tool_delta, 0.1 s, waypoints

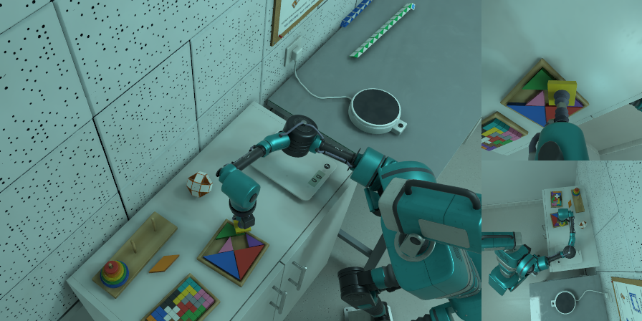R 22 1280 652, 0 100 0, 88 0 47, 0. Camera 1326, 1 83 56, 100 -1 0

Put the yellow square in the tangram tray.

R471478512501500501500
